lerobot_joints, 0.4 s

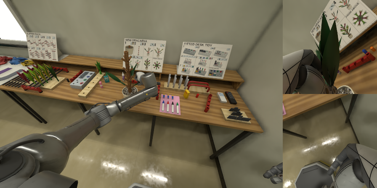R joints 33 122 -75 124 -48 45 -139, 297 -392 269, -35 75 -55, 47 -37 -80, 14, tips 15 29 134, 16 72 136, 7 47 80, -11 44 71. L joints 48 18 -45 76 -13 -90 65, 787 189 198, 22 38 -90, -86 -37 -36, 0, tips 17 -40 134, 17 -60 135, 7 -49 68, -11 -47 60. Torso joints 750. Base. Camera 135 16 714, 71 16 -69, 22 -98 0
{"right_j1.pos": 33.4, "right_j2.pos": 122.5, "right_j3.pos": -74.7, "right_j4.pos": 123.6, "right_j5.pos": -48.4, "right_j6.pos": 45.1, "right_j7.pos": -139.2, "right_grip.pos": 13, "right_thumb_x.pos": 15.1, "right_thumb_y.pos": 29.4, "right_thumb_z.pos": 133.9, "right_index_x.pos": 16.5, "right_index_y.pos": 72.1, "right_index_z.pos": 135.5, "right_middle_x.pos": 6.7, "right_middle_y.pos": 46.9, "right_middle_z.pos": 80.2, "right_ring_x.pos": -10.7, "right_ring_y.pos": 43.7, "right_ring_z.pos": 71.2, "left_j1.pos": 47.9, "left_j2.pos": 18.4, "left_j3.pos": -44.6, "left_j4.pos": 76.3, "left_j5.pos": -13.4, "left_j6.pos": -90.5, "left_j7.pos": 65.5, "left_grip.pos": 0, "left_thumb_x.pos": 16.8, "left_thumb_y.pos": -39.8, "left_thumb_z.pos": 133.5, "left_index_x.pos": 17.5, "left_index_y.pos": -60.5, "left_index_z.pos": 134.8, "left_middle_x.pos": 7.4, "left_middle_y.pos": -48.7, "left_middle_z.pos": 67.7, "left_ring_x.pos": -11.4, "left_ring_y.pos": -47.1, "left_ring_z.pos": 60.1, "t1.pos": 750.4, "forward.pos": 0.0, "left.pos": 0.0, "turn_left.pos": 0.0}

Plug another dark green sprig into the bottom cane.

{"right_j1.pos": 33.4, "right_j2.pos": 122.5, "right_j3.pos": -74.7, "right_j4.pos": 123.6, "right_j5.pos": -48.4, "right_j6.pos": 45.2, "right_j7.pos": -139.2, "right_grip.pos": 14, "right_thumb_x.pos": 15.5, "right_thumb_y.pos": 29.3, "right_thumb_z.pos": 134.0, "right_index_x.pos": 17.0, "right_index_y.pos": 72.5, "right_index_z.pos": 135.5, "right_middle_x.pos": 6.6, "right_middle_y.pos": 47.0, "right_middle_z.pos": 80.4, "right_ring_x.pos": -10.7, "right_ring_y.pos": 43.7, "right_ring_z.pos": 71.3, "left_j1.pos": 46.7, "left_j2.pos": 19.2, "left_j3.pos": -44.5, "left_j4.pos": 76.2, "left_j5.pos": -13.7, "left_j6.pos": -88.9, "left_j7.pos": 65.8, "left_grip.pos": 0, "left_thumb_x.pos": 13.8, "left_thumb_y.pos": -48.8, "left_thumb_z.pos": 130.5, "left_index_x.pos": 19.0, "left_index_y.pos": -51.1, "left_index_z.pos": 131.7, "left_middle_x.pos": 7.4, "left_middle_y.pos": -48.2, "left_middle_z.pos": 68.1, "left_ring_x.pos": -11.4, "left_ring_y.pos": -46.6, "left_ring_z.pos": 60.0, "t1.pos": 750.4, "forward.pos": -0.1, "left.pos": -0.1, "turn_left.pos": 0.0}
